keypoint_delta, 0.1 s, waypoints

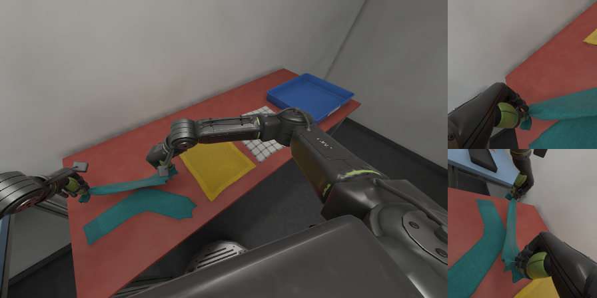R -208 477 282, -1 100 0, -98 -1 20, 0, tips 15 38 125, 22 50 126, 3 49 125, -13 47 121, -28 48 109. L -458 476 207, -1 100 -1, 60 0 -80, 0, tips 15 -41 125, 21 -55 126, 3 -49 125, -12 -47 122, -27 -49 110. Base. Camera 610, 0 78 62, 100 0 0

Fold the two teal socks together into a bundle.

R505521468501499497501499499t503520493i498489495m501496498r500501500l500501500 L505521467503500494499501502t503480493i499512495m501504499r500500500l500500500 B500500500
